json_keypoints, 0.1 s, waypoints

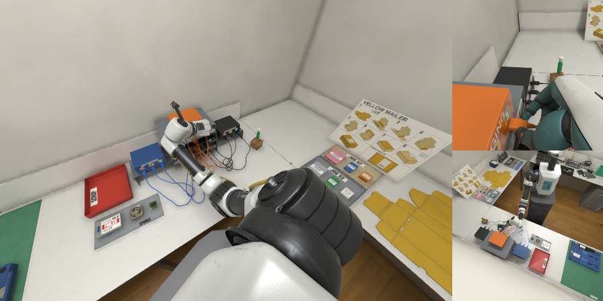R 524 -438 249, 55 -32 -77, -45 -89 5, 3, tips 14 34 123, 16 59 126, 7 45 63, -11 43 56, -22 42 51. Base. Head -50 48. Camera 39 -63 749, 43 -51 -74, -77 -64 0
{"arm": {"points": [458.6, -399.3, 341.2, 529.7, -427.8, 248.1, 519.3, -448.3, 249.3], "thumb": [13.6, 34.2, 123.5], "index": [15.5, 59.1, 126.0], "middle": [6.9, 45.4, 62.9], "ring": [-10.5, 43.3, 56.1], "little": [-21.7, 41.6, 51.3]}, "base": [0.0, 0.0, 0.000], "head": [-0.871, 0.838]}

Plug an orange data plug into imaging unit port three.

{"arm": {"points": [450.3, -408.3, 339.6, 523.8, -429.2, 246.5, 517.0, -447.9, 247.5], "thumb": [23.6, 62.2, 111.5], "index": [22.5, 27.1, 110.0], "middle": [6.9, 45.4, 62.7], "ring": [-10.8, 43.5, 55.7], "little": [-21.7, 40.7, 52.1]}, "base": [0.4, 0.3, -0.001], "head": [-0.868, 0.839]}
